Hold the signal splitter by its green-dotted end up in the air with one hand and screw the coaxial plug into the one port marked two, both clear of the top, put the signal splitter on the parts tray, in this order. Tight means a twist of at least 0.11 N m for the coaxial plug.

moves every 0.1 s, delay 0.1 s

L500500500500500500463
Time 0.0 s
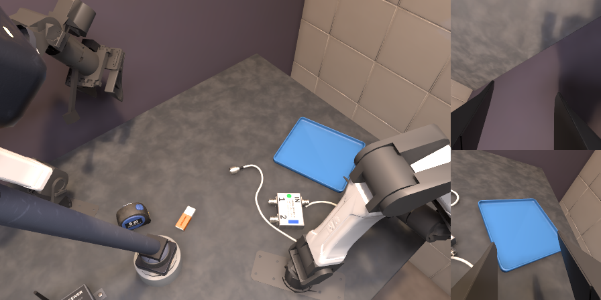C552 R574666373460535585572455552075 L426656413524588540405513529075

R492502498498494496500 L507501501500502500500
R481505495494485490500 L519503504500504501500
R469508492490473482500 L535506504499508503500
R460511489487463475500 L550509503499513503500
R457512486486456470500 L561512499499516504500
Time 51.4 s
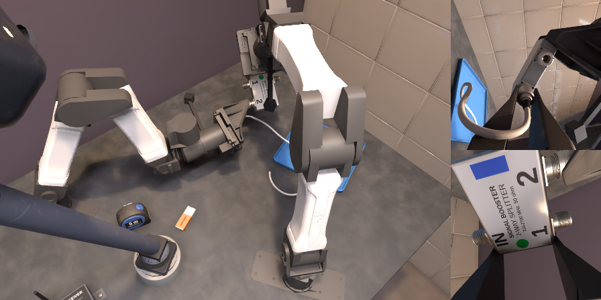C552 R520651431485575564403500477059 L514661416588492547508405470019

L501499498504502501500
hold
hold
L502503498496502500523
L502508499488502499500
L501517499472500497500
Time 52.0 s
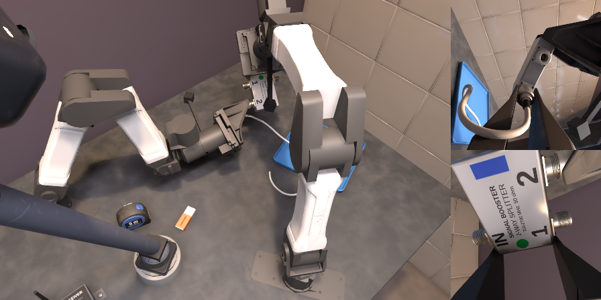C552 R520651431485575564403500477059 L514661416589491546508406466032

L499527500455499495500
L497533498436497491500
L496535496422497488500
L496532491414498486500
L497529486411499485500
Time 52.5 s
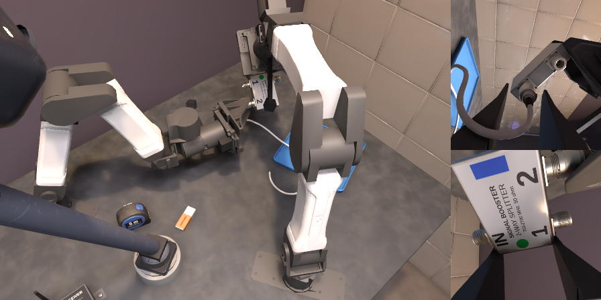C552 R520651431485575564403501477059 L515662415589502546494402517042

L498525482412500484500
L499520479413501484500
L500513478415502484500
L502506478417503483500
L502502479417504482500
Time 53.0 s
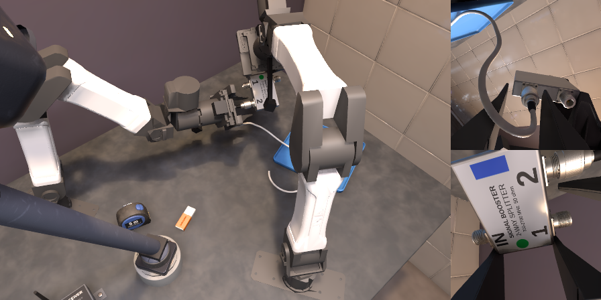C552 R520651431485575564403501477059 L514663414592518535475458587042

L503498480416504481500
L504490482416505479500
L505484485418506477500
L504482489424505478500
L503482493433504479500
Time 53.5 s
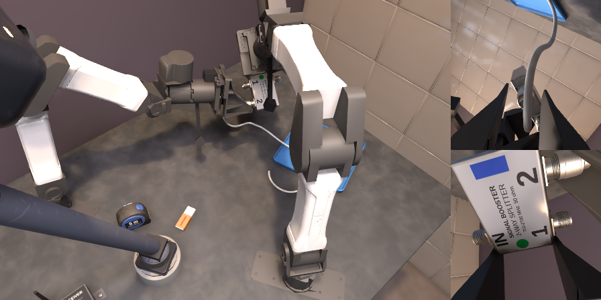C552 R520651431485575564403501477059 L515663413597518517476548584042

L502487497451503484500
L501493500470501490500
L501495500
L501496500
hold
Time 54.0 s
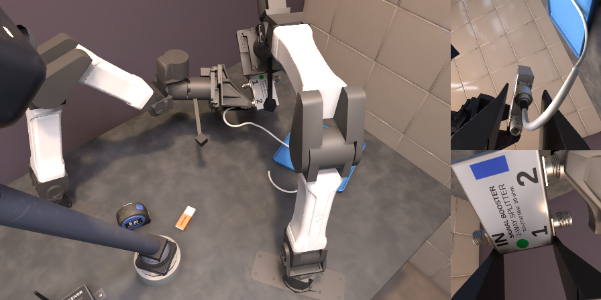C552 R520651431485575564403501477059 L515662414599511510485585551042

hold
L500498499500501499460
L500499499501501499460
L499502500505500501463
L499505502513499504500
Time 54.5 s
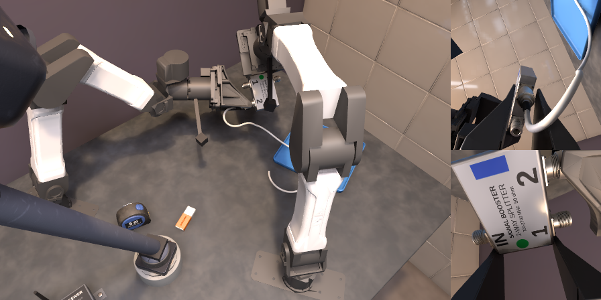C552 R520651431485575564403501477059 L515662414599511510486585550019

L497509505526498509500
L495513510541497515500
L493514512554497519500
L492513514563497522500
L492510515566497523500
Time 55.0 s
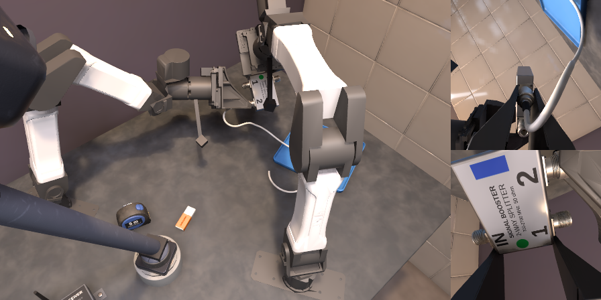C552 R520651431485575565403501477059 L515662414598515515479563575019

L492506516567496522500
L492500517568496521500
L493493518568495519500
L494489518568495518500
L495486517568495516500
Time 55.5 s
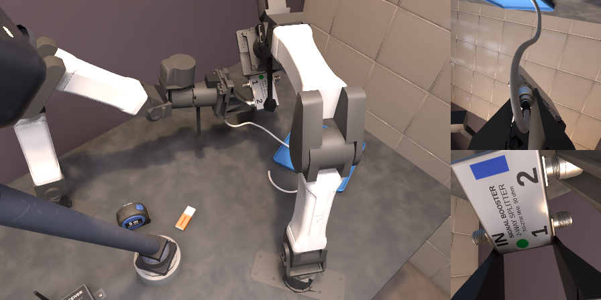C552 R520651431485575564403501477059 L514662415594520529472491596019

L496483515569495516500
L497480513570495515500
L498478511571495515500
L498477509569495514500
L499478506565496514500
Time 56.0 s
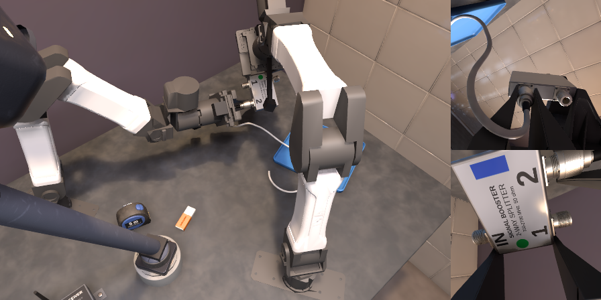C552 R520651431485575564403500477060 L514663416590513542480426565019

L500481503558497512500
L500488501543498510500
L500494500529500507500
L500495500
hold
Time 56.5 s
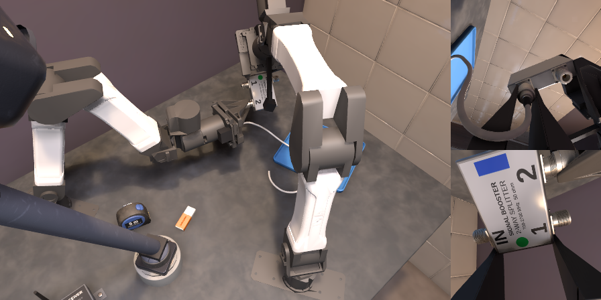C552 R520651432484575565403500476059 L514663416588504547492403523019

hold
hold
L500494499506500501523
R502495505
hold
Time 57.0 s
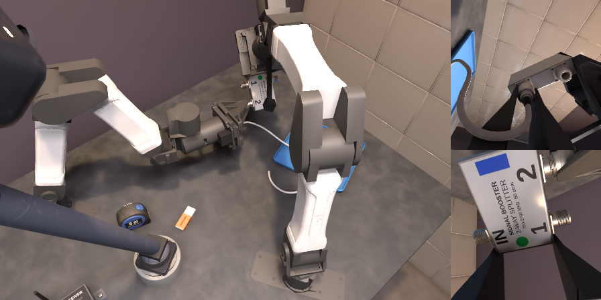C552 R520651432484575565403500476059 L514663416588503547493402517034

hold
hold
hold
L500506499489501498500
L499515497475502496500
L496521491457502493500
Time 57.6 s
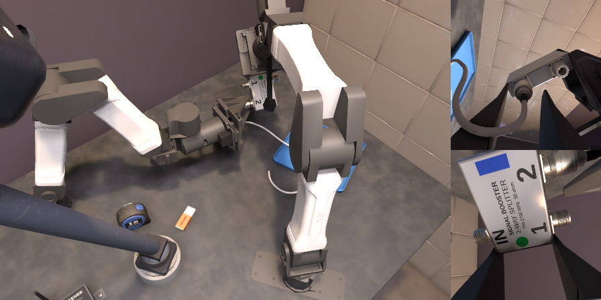C552 R520651432485575565403501477059 L514662416588502547493402517042

L493524483442501491500
L487518475432500490500
R503496503502502500500 L481509469427499490500
R506500498499504501500 L475499469431498492500
R512504492494507501500 L471494473438497497500
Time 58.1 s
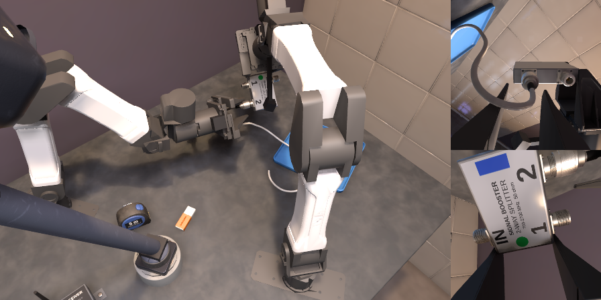C552 R520651432485575565403501477059 L511660412590513541479430569042

R524509486487513502500 L468499479452495507500
R535513481481518503500 L467507485465494517500
R546516479477523503500 L465516491473492527500
R551518476475526504500 L462522496478491533500
R552520474474527504500 L460521496480490535500
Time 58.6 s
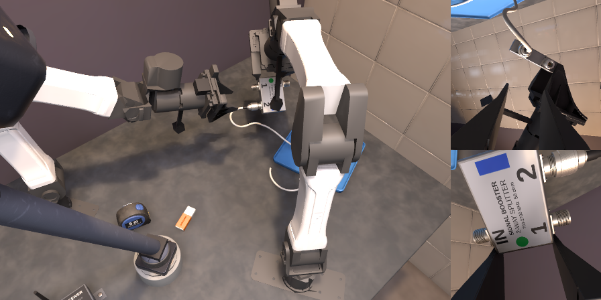C552 R531654429493583555400496493059 L503652408588532536475467591042

R550522474475527504500 L456519494481490535500
R550526473475527505500 L452516491481489535500
R551530472476527505500 L450512489481489534500
R550535470476528505500 L452508489483489531500
R548539469476528506500 L457506491485491527500
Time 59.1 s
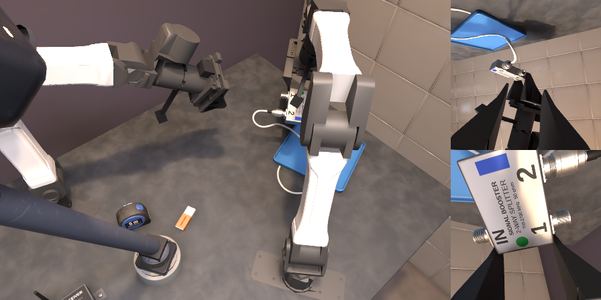C552 R550661424502594534403494523059 L495650408572560536474475593042

R546543469477528506500 L470503494490493519500
R544546469478527506500 L483501498494495511500
R542547470479526506500 L491501499497497506500
R539545472480523506500
R530536478484518505500 L497502500
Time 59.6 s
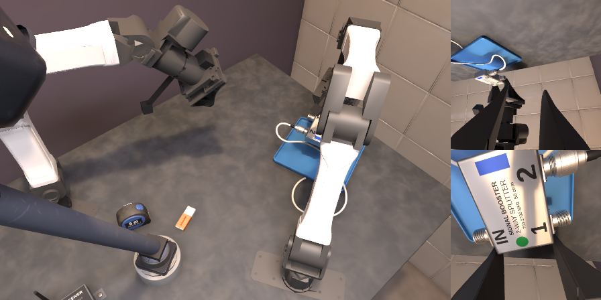C552 R570680414502600504418499557059 L488649407557575533472480594042

R520524484489512503500
R509512490
hold
hold
hold
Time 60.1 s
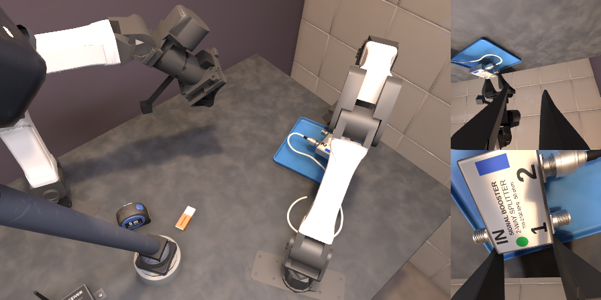C552 R578688411500600494425504567059 L488649407556576533472480594042

hold
R499505500499501501500
R500511503501501500500
R500517504
R500521504
R500521503
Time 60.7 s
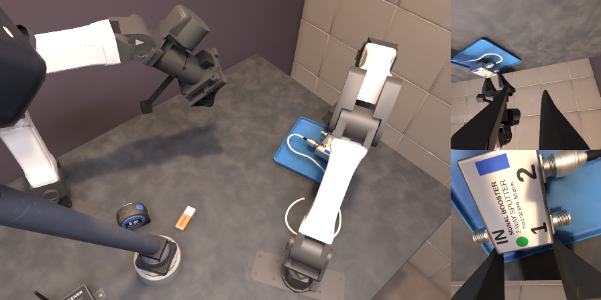C552 R578690411500600494426504567059 L488649407556576533472480594042

R499519500
R498513499500501501500
R497508497499501501500
hold
hold
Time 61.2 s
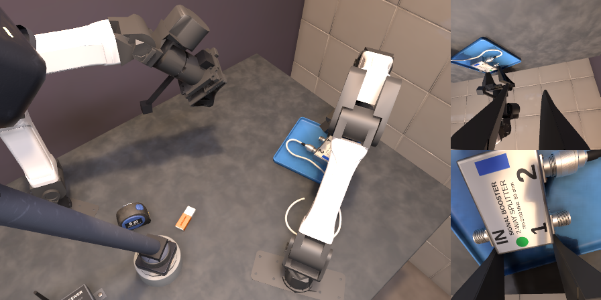C552 R578696411499600495426503567059 L488649407556576533472480594042

R499503498498501500516
R499502498
R499500498
R499498498
R500491498500501500500
R501482501503501499500
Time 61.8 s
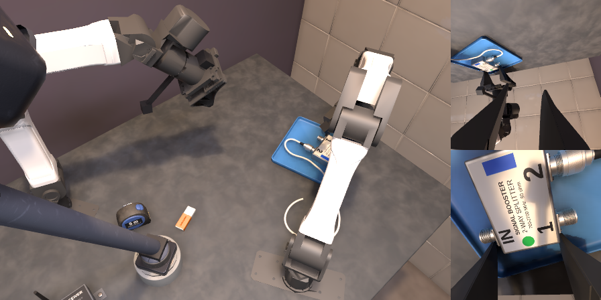C552 R578696410499600494426503567075 L488649407556576533472480594042

R504471507511500496500
R506461513519500493500
R505454512528499490500
R503451508534498488500
R499451501536498487500
